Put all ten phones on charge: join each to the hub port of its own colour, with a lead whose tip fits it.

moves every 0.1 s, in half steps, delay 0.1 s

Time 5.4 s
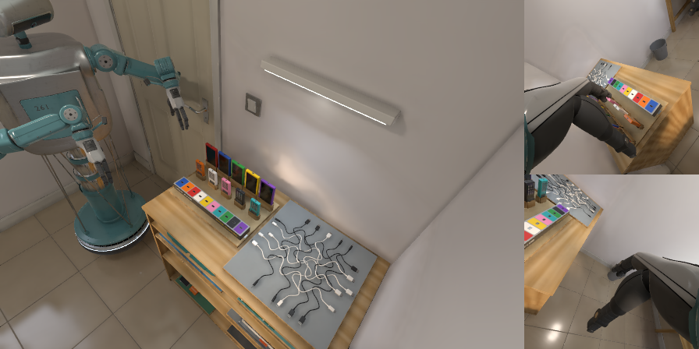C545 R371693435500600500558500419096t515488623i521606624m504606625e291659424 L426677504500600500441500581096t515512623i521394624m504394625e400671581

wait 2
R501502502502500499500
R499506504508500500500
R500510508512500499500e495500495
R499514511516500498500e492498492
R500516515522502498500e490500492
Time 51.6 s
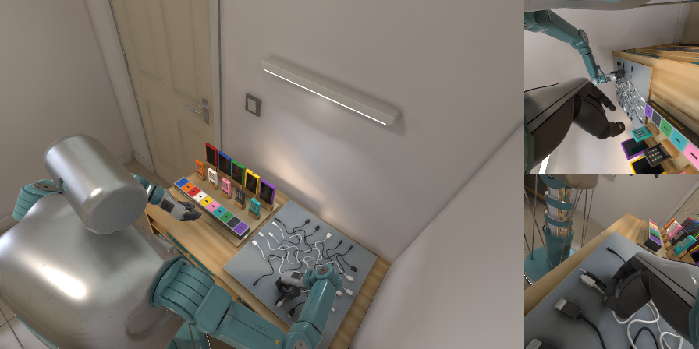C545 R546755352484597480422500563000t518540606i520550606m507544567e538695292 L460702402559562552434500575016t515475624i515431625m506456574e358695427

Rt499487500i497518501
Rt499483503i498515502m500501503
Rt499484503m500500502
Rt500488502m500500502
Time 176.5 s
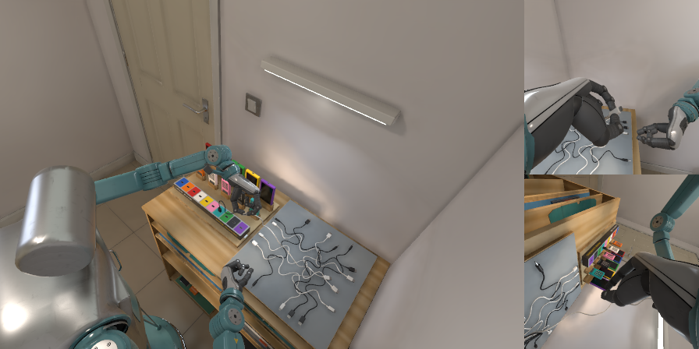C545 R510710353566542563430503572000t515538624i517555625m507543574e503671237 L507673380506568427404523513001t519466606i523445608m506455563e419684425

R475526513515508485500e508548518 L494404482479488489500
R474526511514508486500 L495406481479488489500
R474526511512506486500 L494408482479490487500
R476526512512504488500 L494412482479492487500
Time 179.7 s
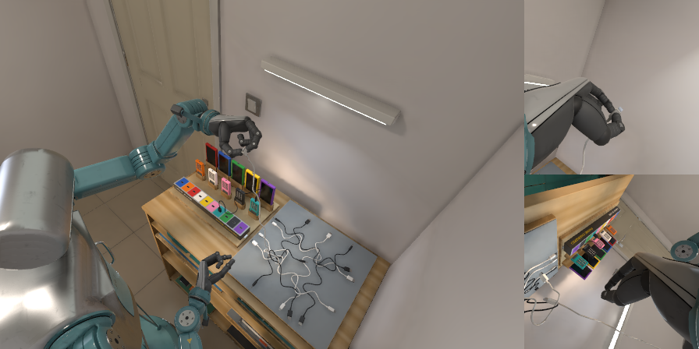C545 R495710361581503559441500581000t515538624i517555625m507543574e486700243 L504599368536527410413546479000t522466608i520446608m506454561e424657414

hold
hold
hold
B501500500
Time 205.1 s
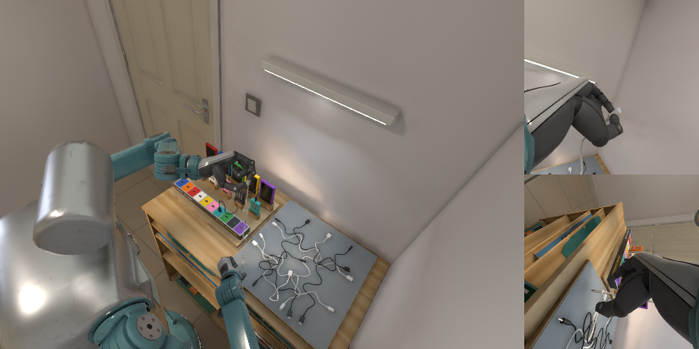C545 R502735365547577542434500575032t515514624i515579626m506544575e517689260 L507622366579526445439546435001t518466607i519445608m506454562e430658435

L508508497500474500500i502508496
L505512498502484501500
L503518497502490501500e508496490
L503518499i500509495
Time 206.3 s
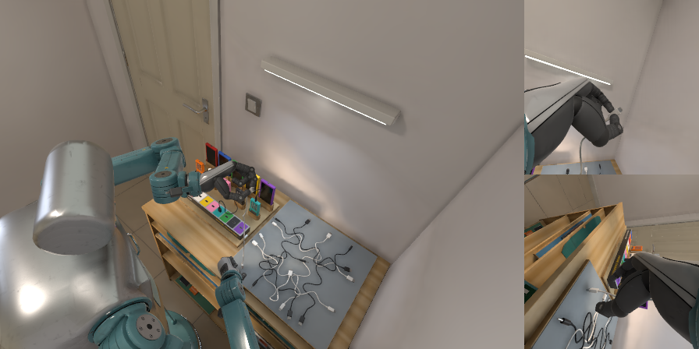C545 R502735365547577542434500575032t515514624i515579626m506544575e517689260 L510627366589527462454546424001t518466607i519445608m506454562e437658428

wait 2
R499504502501504498500t500506500i500495500
R498506506500508496500
R496510509499516491500t500506500i500494500
R497514514500522485500t500504500i500494500
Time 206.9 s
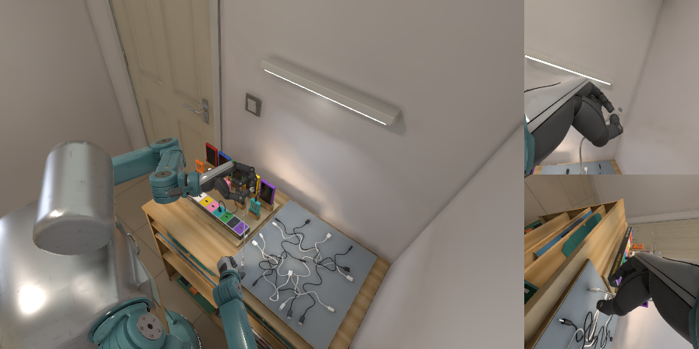C545 R502736366551576540437501578025t515519624i515575626m506544574e516691261 L510627366589527462454546424001t518466607i519445608m506454562e437658428

R494518515499526482500t500504500
R495516517499528480500t500504499i500495499m500500499
R497516518499530480500t500501500i500499500m501500500
R497518518499530480500t500503499i500495499m500500499e461554549
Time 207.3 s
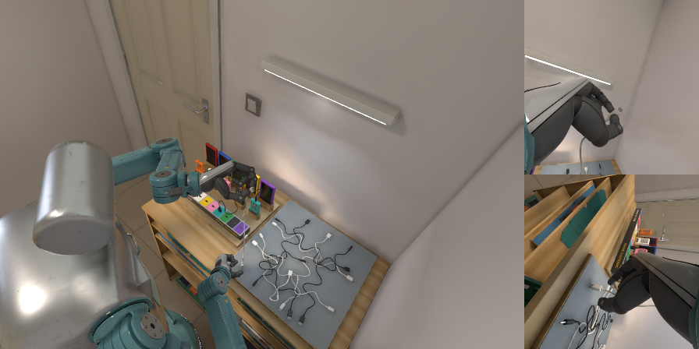C545 R502740369567569528454509588017t515524624i515569625m506543574e510703268 L510627366589527463454546424001t518466607i519445608m506454562e437658428

R494520519500528478500t501509499i501489498m500500497e460550551
R494518519500528478500t500500501i500501500m499500500
R497518518499530480500t500497501
R497518518499528480500m500500502
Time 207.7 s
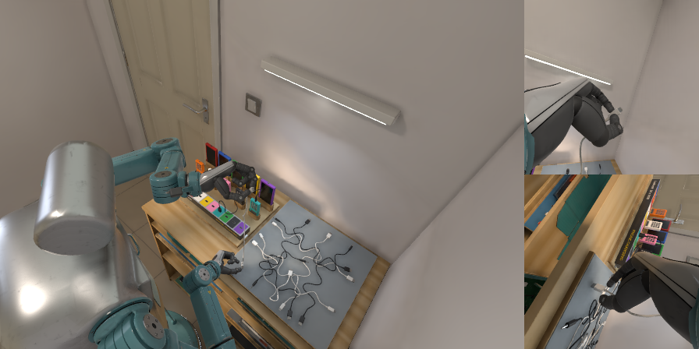C545 R502743372581558511476514596012t515527624i516565625m506543573e501714278 L510627366589527463454546424001t518466607i519445608m506454562e437658428

R500518517499526480500
R502516516500524485500
R508512512500516489500
R515510506500508494500
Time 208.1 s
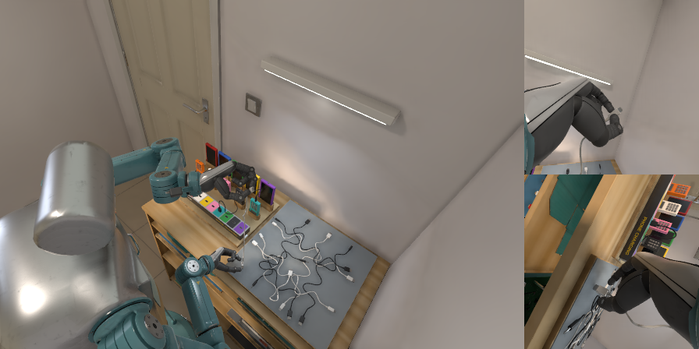C545 R502746375588548495496517599017t515524624i516570625m506543574e492720288 L510627366589527463454546424001t518466607i519445608m506454562e437658428

R516506502
R513502501
R506502500500500500500
hold
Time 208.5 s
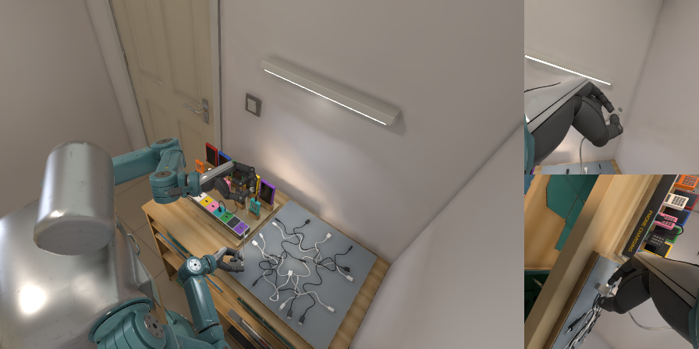C545 R505748376589546493499517599017t515524624i516570625m506543574e491720289 L510627366589527462454546424001t518466607i519445608m506454562e437658428

hold
Rt500504500i500498500
Rt500506500i500496500
Ri500496500
Rt500505500i500496500
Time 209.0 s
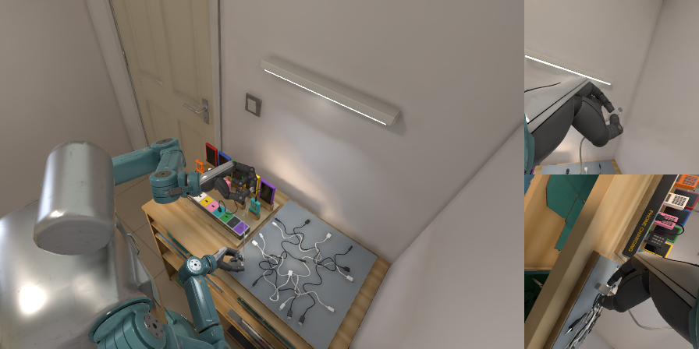C545 R505748376589546493499517599012t515528624i516567625m506543574e491720289 L510627366589527462454546424001t518466607i519445608m506454562e437658428

Rt500504500i500496500
Rt500504500i500495500
Rt500504500i500495500
Rt500504500i500495500
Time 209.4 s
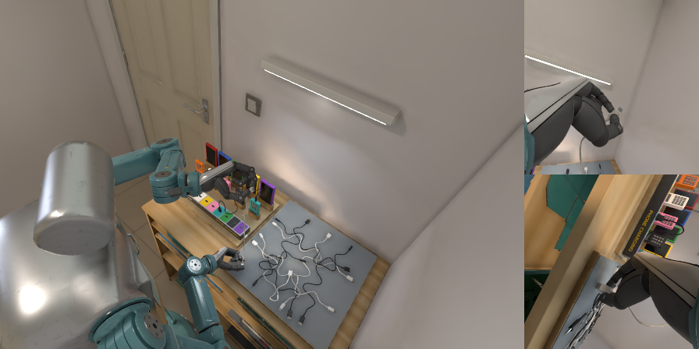C545 R505748376589546493499517599005t515533625i516562626m506543574e491720289 L510627366589527462454546424001t518466607i519445608m506454562e437658428

Rt500502499i500498499
Rt500506498i501494498m500500499
Rt501510497i502491497m500500497
Rt501510497i502490497
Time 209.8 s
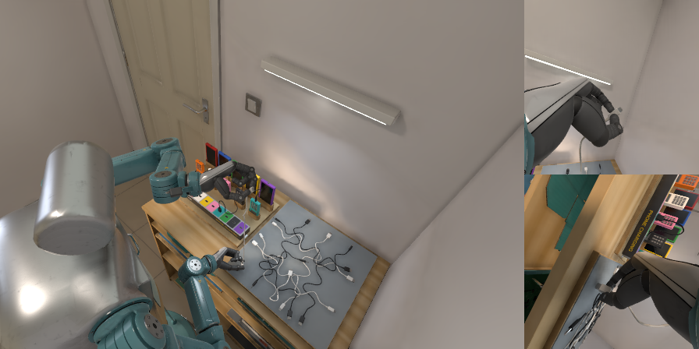C545 R505748376589546493499517599004t515534624i516561625m506544574e491720289 L510627366589527462454546424001t518466607i519445608m506454562e437658428

Rt501511497i501490497m500500497
Rt501510497m500500497
Rm500500497
Rm500500497
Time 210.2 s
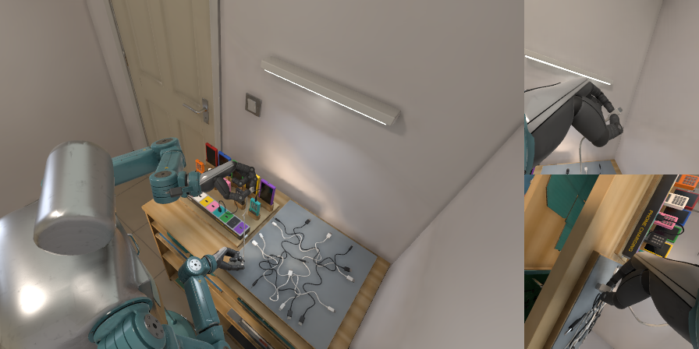C545 R505748376589546493499517599003t515534624i516561625m506544570e491720289 L510627366589527462454546424001t518466607i519445608m506454562e437658428

hold
Rt501513496i502487496m500500497
R500496500500498500500t502521492i504479492m500500497
R499492497502492501500t503525490i505476490m500500497
R497486497504484501500i504475489m500501498
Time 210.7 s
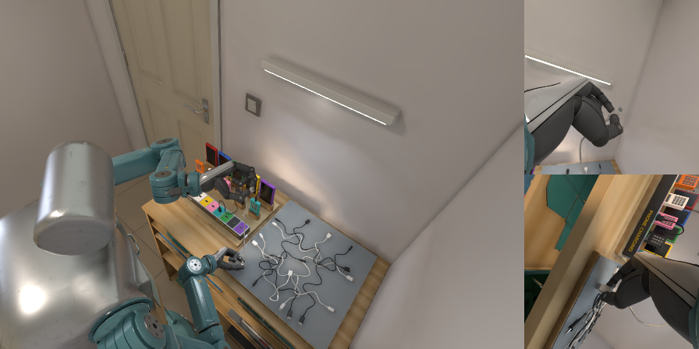C545 R505747376589546494499517599002t515535624i516560625m506544566e492720289 L510627366589527462454546424001t518466607i519445608m506454562e437658428

R495482496506478502500m500501498
R495476496507472503500
R495474496507468503500t503525489
R495472496507466503500
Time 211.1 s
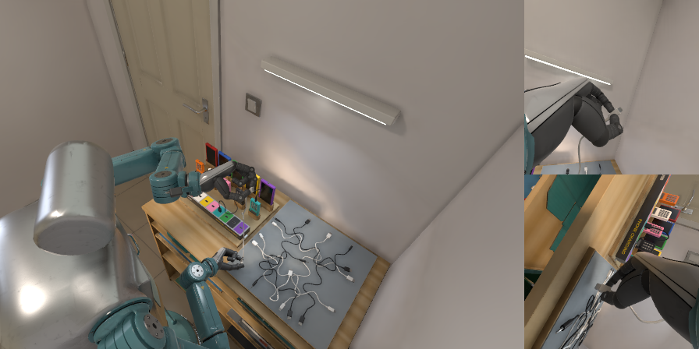C545 R504744376588547509483513598002t515535624i517560625m507545563e497717283 L510627366589527462454546424001t518466607i519445608m506454562e437658428

R493472495507466503500e544458455
R493470495509466504500e545454458
R495470496509464504500e541454456
R500468496507466505500
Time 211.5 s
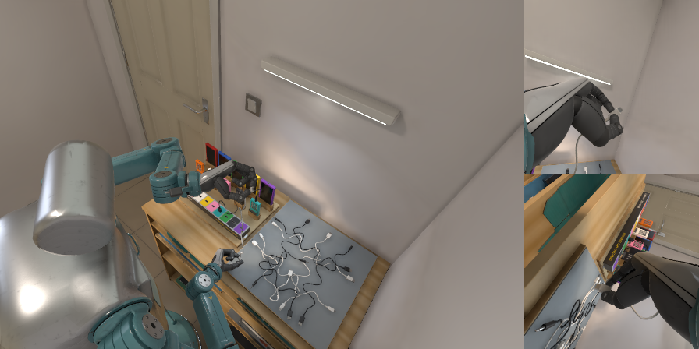C545 R503737376581548533459506591002t515536624i517560625m507545563e506709273 L510627366589527462454546424001t518466607i519445608m506454562e437658428

R507460499505468504500
R516448502502470505500
R526436504502472505500
R538424507498476506500
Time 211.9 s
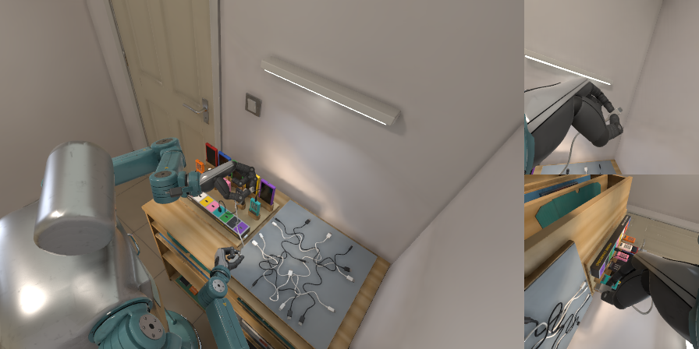C545 R503729376569549554438501579002t515536624i517560625m507545563e514697266 L510627366589527463454546424001t518466607i519445608m506454562e437658428

R544416509495478507500
R543422511495482507500t504524490
R537434509496486505500
R526452506497490503500
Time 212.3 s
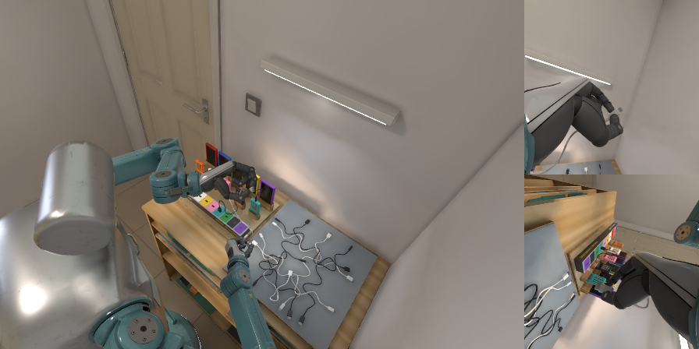C545 R511712378557552563426500567002t515536624i517560625m507545563e524677265 L510627366589527463454546424001t518466607i519445608m506454562e437658428

R518470503497492503500
R508486501
hold
Rt505525490
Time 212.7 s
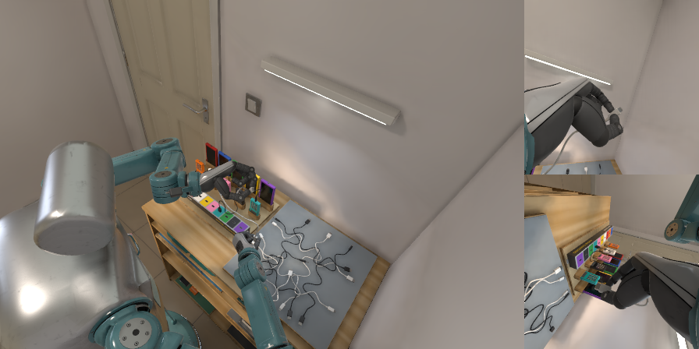C545 R515705379553555565422500563002t515535624i517560625m507545563e527668265 L510627366589527462454546424001t518466607i519445608m506454562e437658428

Lt500488492i501508496
hold
hold
hold
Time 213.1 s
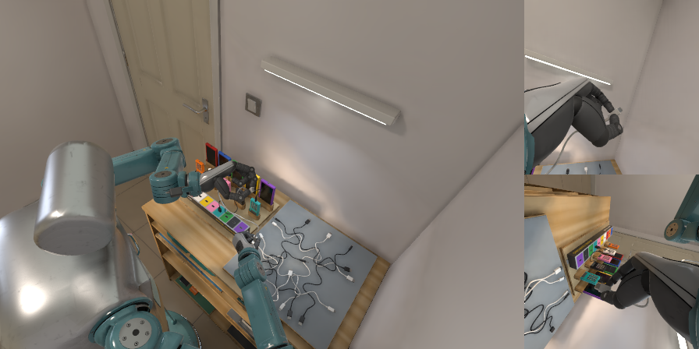C545 R515705379553555565422500563002t516535624i517560625m507545563e527668265 L510627366589527462454546424001t518466607i519445608m506454562e437658428

hold
hold
hold
Le508532486
Le514562471
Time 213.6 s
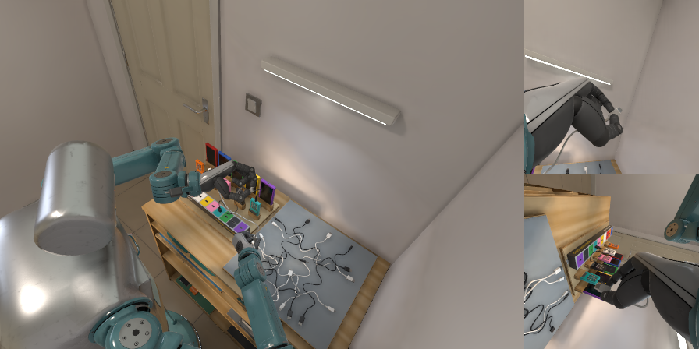C545 R515705379553555565422500563002t516535624i517560625m507545563e527668265 L510627366589527462454546424001t518466607i519445608m506454562e437658428

Le516572461
Le515568457
Le514564454
Le507542466
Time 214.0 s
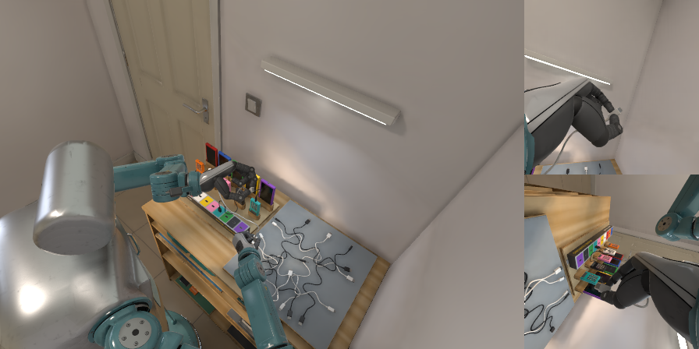C545 R515705379553555565422500563002t516535624i517560625m507545563e527668265 L510627366589527462454546424001t518466607i519445608m506454562e440671421

hold
hold
hold
hold
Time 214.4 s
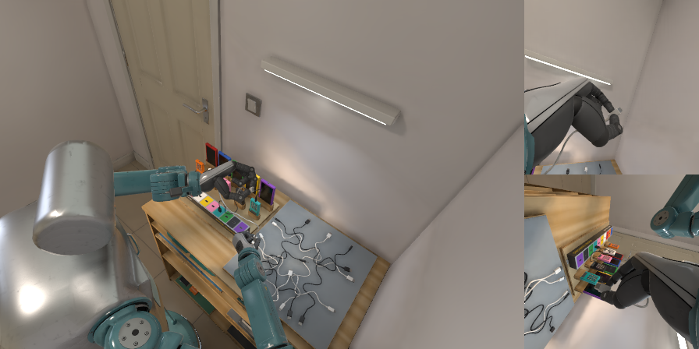C545 R515705379553555565422500563002t516535624i517560625m507545563e527668265 L510627366589527463454546424001t518466607i519445608m506454562e441676416

hold
Re494522498
Re489542496
Rt505525490e486550497
Re484550498
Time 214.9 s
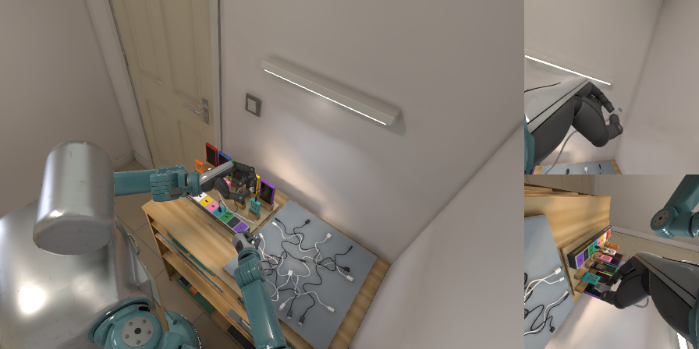C545 R515705379552555565422500563002t516535624i517560625m507545563e526672264 L510627366589527463454546424001t518466607i519445608m506454562e441677416

Re480552501
Re478556502
Re474558505
Re471560508
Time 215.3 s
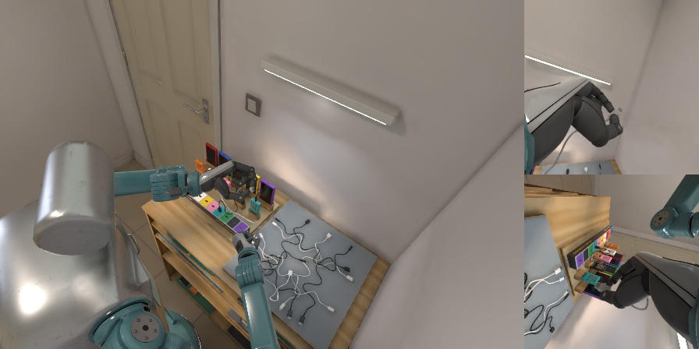C545 R515705379552555565422500563002t518535624i517560625m507545563e522683264 L510627366589527462454546424001t518466607i519445608m506454562e441677416

R499500502e468564511
R499500502e462566515
Re456568519
Re451568525
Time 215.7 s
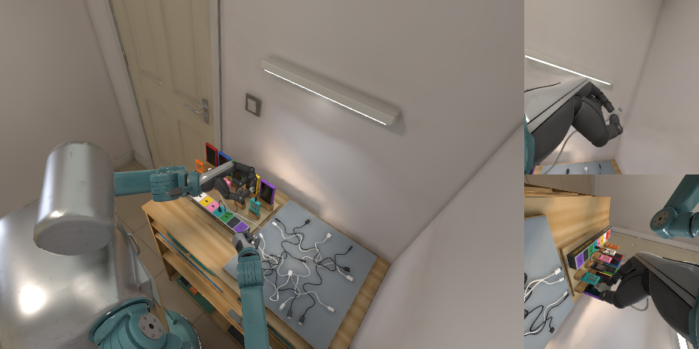C545 R515705379552555565422500563002t518535624i517560625m507545563e515696266 L510627366589527462454546424001t518466607i519445608m506454562e441676416

Re449568531
Re462546524
R500500500
hold
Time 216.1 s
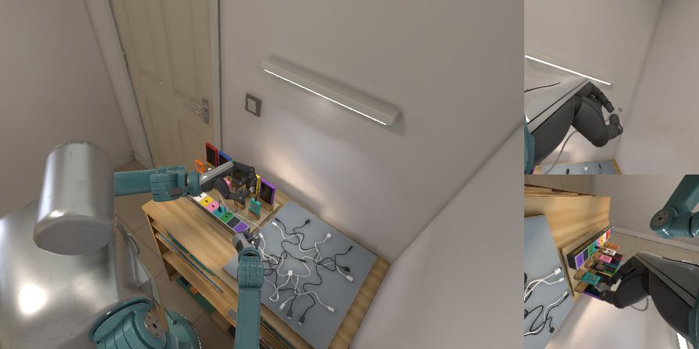C545 R515705379552555565422500563002t518535624i517560625m507545563e505709272 L510627366589527463454546424001t518466607i519445608m506454562e441677416

R500500500500502500500
hold
R500500500
R501498498 L499504502502502501500e496496509
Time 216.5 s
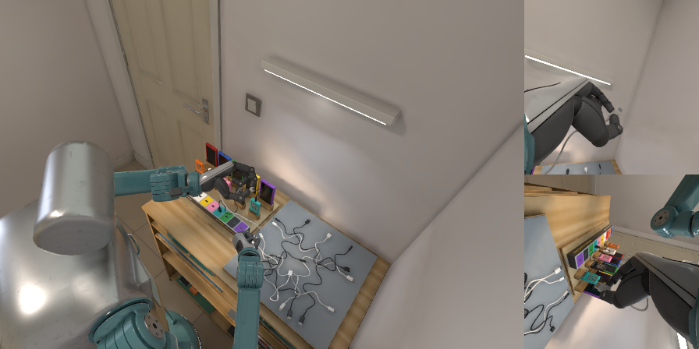C545 R515705379553555565423500563002t518535624i517560625m507545563e505709272 L510627366589527462454546424001t518466607i519445608m506454562e441676416

R501494496499502502500 L496508505503504503500e491490522
R501488496499504502500 L494512509506506507500e485486533
R502482494499506504500 L493518512511510511500e479486537
R504476491498508506500 L490524515514514512500
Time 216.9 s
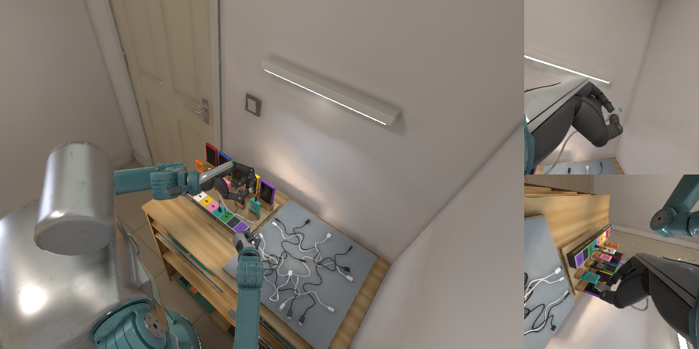C545 R516704378553555564424499564002t518535624i517560625m507545563e505709272 L509629367587530461451546426001t518466607i519445608m506454562e439675420

R503472488498508506500 L488530519517518516500e469508535
R505468487495510507500t502524490 L487536523520520519500e463508537
R505464487495512507500 L484538524521522522500
R503462486497512507500 L481538525521522522500
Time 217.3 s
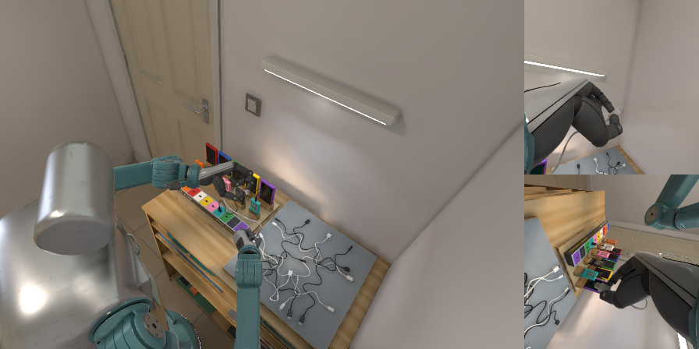C545 R516698376555559559428498569002t518535624i517560625m507545563e508707273 L506636370578545456437548439001t518466607i519445608m506454562e433675428

R504464484497512507500 L484538524521522522500
R506464485497512507500 L486538524521522522500
R506464485494512509500 L487540523521524522500
R503462486494512509500 L485540522521524522500
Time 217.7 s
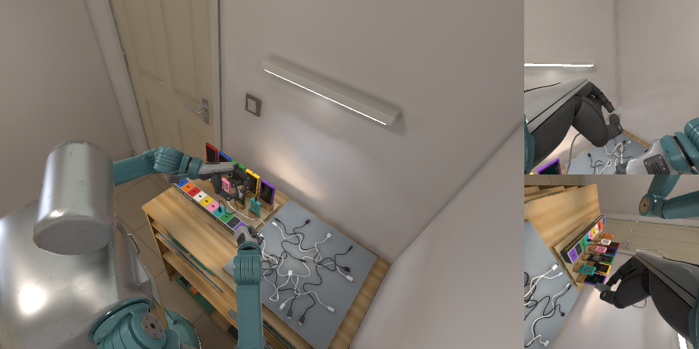C545 R517690373556563553434496575002t517535624i517560625m507545563e511704276 L502645375562563453421545458001t518466607i519445608m506454562e424673437

R505462487497512507500e517484522 L485540522521522522500
R506464485497512507500 L485540522521522522500
R504464484495512507500 L485540522521522522500
R506462485495512507500 L487542523521522522500
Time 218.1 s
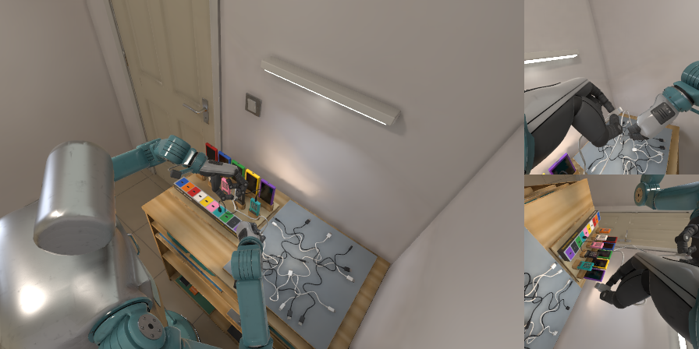C545 R518683369557568546442494581002t517535624i517560625m507545563e515700280 L498654380543579455410537479001t518466607i519445608m506454562e418670442

R506464485497512507500 L487542523523522522500
R506464485496514509500 L485542522523522522500
R505464487497514507500 L485540520521522522500
R505464487495512507500 L486542518522522520500
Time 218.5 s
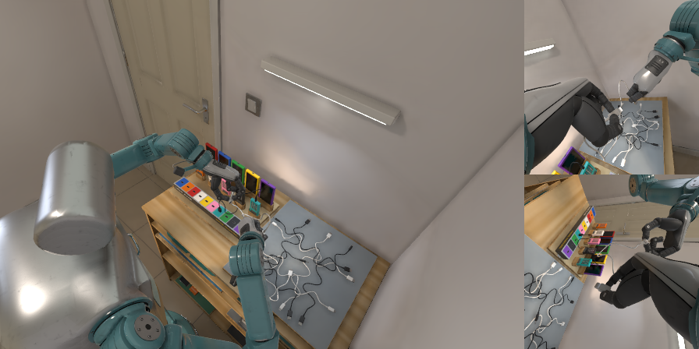C545 R520675366557573538450494586002t517535624i517560625m507545563e520694284 L494664385522591464403524500001t518466607i519445608m506454562e415667444

R503464488494512509500 L489542517523522518500
R499464491496512509500e519458516 L490544513524522514500
R493464495496512509500e522450509 L494544509524520510500
R489464500496514509500e525442508 L499546502524518503500
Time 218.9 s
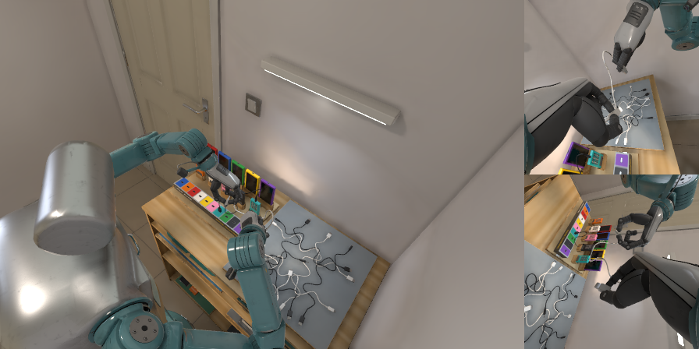C545 R520667363555577531458494591002t517535624i517560625m507545563e524686288 L491673389505597478402509519001t518466607i519445608m506454562e416666444

R485464505496514509500e523438513 L504548495527518498500
R480464511496514509500e518438520 L508548490527520492500
R474464516497514512500e513436527 L512548486528520485500
R471464518497514512500e510436530 L513550484528518483500
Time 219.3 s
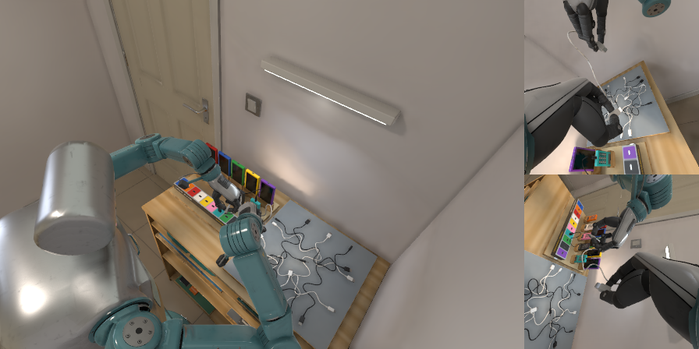C545 R517660363553582523468494595002t517535624i517560625m507545563e528673291 L492683390504600496406505534001t518466607i519445608m506454562e417667443

R471466518497514512500e506434528 L514550482528518483500
R471464518497514512500e504436527 L514550482526518483500
R471464518497514512500e500436528 L514552482526518483500
R471464518496514511500e496432526 L513550484527520481500
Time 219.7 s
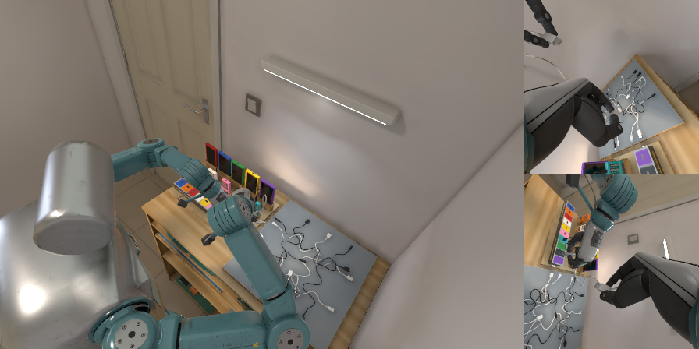C545 R510652367547587515479494598002t517535624i517560625m507545563e530659298 L495694387517597516412508547001t518466607i519445608m506454562e419671441

R471464518497512512500e494436521 L513550484527520481500
R471466518497514512500e488436523 L513552484526518483500
R471466518497514512500e486440524 L514552482528518483500
R472464517497514512500e484438519 L513552484529520482500
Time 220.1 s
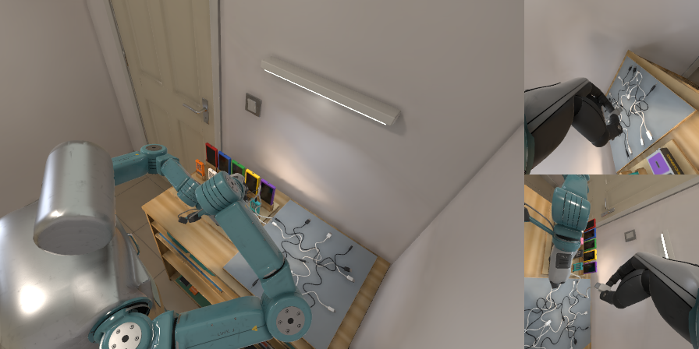C545 R503644371540591507492496600002t517535624i517560625m507545563e528642304 L499706383535588533422508562001t518466607i519445608m506454562e420678438

R472466517498514510500e482436512 L513554484526518483500
R474468516498512510500e480442511 L512552486526516483500
R477472514496510509500e481450510 L512550486527512481500
R482478512497510507500e484462508 L511550489528508479500
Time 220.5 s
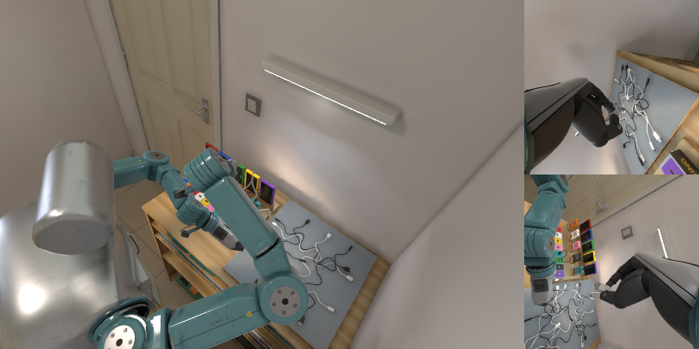C545 R498638374534594502501497600002t517535624i517560625m507545563e525632306 L502715381549576543431504572001t518466607i519445608m506454562e420683436

R485482509500508506500e485466505 L510546491526504478500
R489488506500504504500e492478499 L506546490527500476500
R494492504499502502500e493480497 L506544490526496474500
L506544491526494474500t500487491i502509496
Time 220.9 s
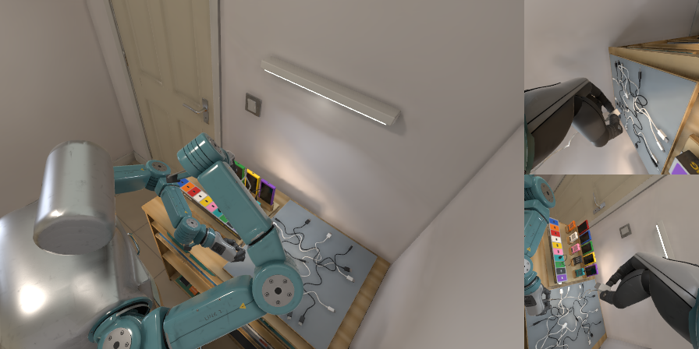C545 R494634376530596499507499600002t517535624i517560625m507545563e522625307 L505725379561558554434500575001t518466607i519445608m506454562e419692431

L505540493524492473500t500488492i502508496
L505538493523492475500
L505534493520492478500
L504528495518494483500
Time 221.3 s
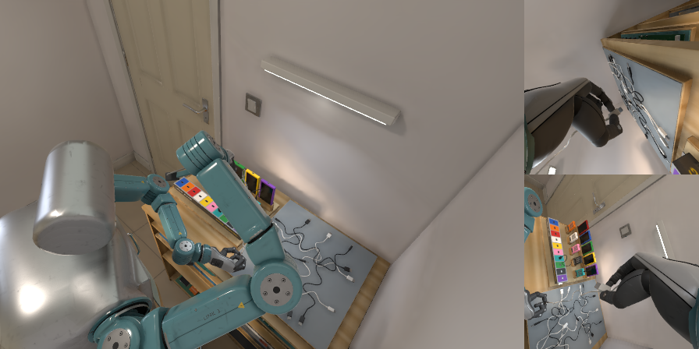C545 R494634376529596498507500600002t517535624i517560625m507545563e521623307 L506733378566535566430500571001t518466607i520445609m506454562e417702422

L503520497514496486500e505516478
Rt501524490i503475488 L503514497509498489500
L501508498505498493500
hold
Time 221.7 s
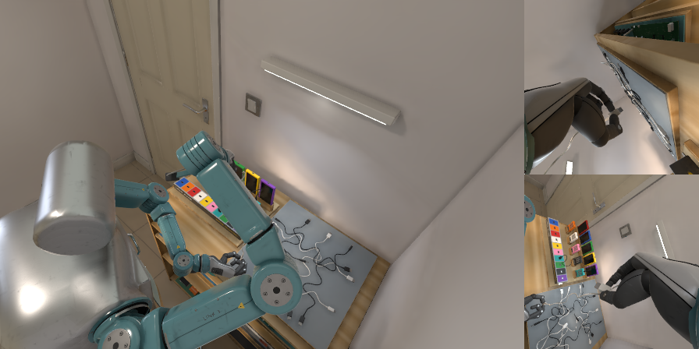C545 R494634376529596498507500600002t516535624i518560625m507545563e521623307 L507738377567520571427501568001t518466607i520445609m506454562e418707416

L500502500
hold
Rt506524490
hold
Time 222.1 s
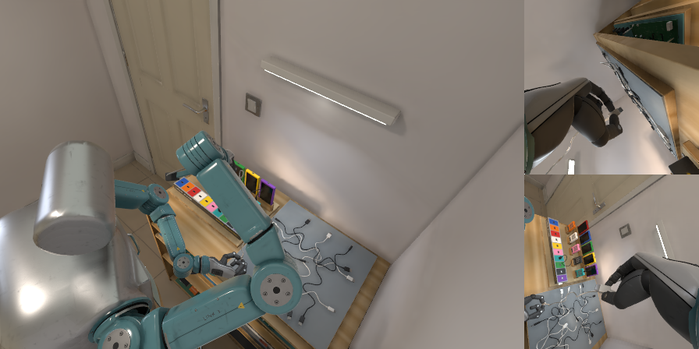C545 R494634376529596498507500600002t514536624i518560625m507545563e521623307 L507738377567519572427501568001t518466607i520445609m506454562e417707416

Lt500489493i500508496
Lt500495497i500504498
Lt500501500i501500500
Li501499500
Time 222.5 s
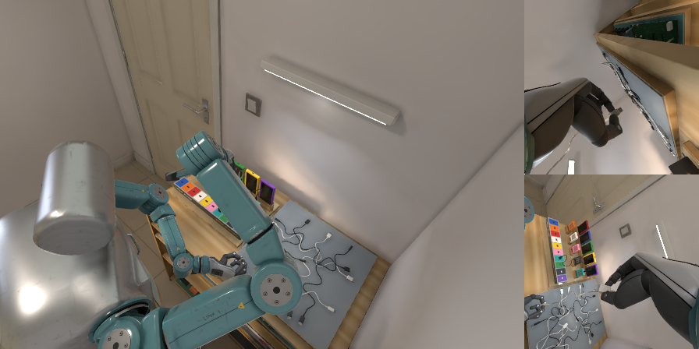C545 R494634376529596498507500600002t515535624i518560625m507545563e521623307 L507738377567519572427501568001t517466607i519445609m506454562e418707416

Lt500502500i500498500
Lt500503500i500497500
Rt507524490 Lt500504500i500496500
Lt500508501i499489499m500501505
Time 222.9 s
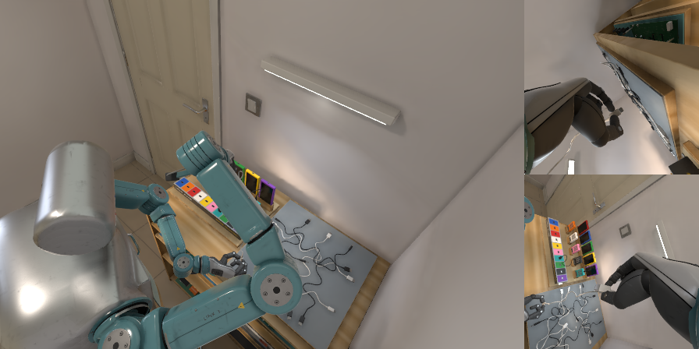C545 R494634376529596498507500600002t515535624i518560625m507545563e521623307 L507738377567519572427501568005t518468607i520443609m506454562e418707416

Lt500507499i498489499m500501506
Lt499504499m500500506
Li498497500m500500506
Lm500501505
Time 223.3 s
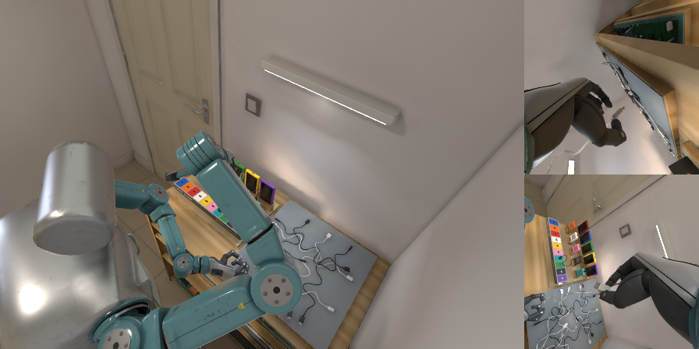C545 R494634376529596498507500600002t518535624i518559625m507545563e521623307 L507738377567519572427501568018t517476606i518431608m506455569e418707416

Lm500501504
hold
hold
L497498497m500500501
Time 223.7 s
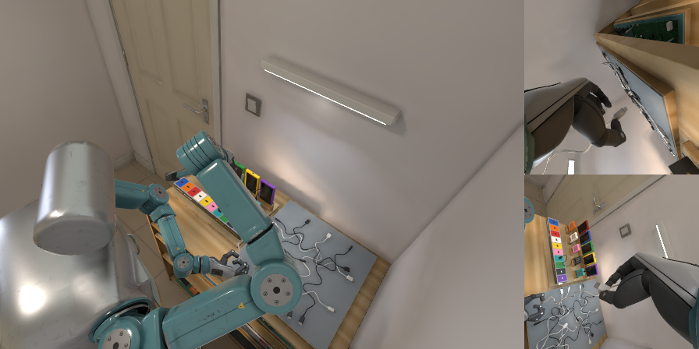C545 R494634376529596498507500600002t518535624i518559625m507545563e521623307 L507738377567519572427501568017t517476606i517431608m506456573e417707416

L490498492
L479496487501504498500
L469490485503508497500
L461482491504516495500
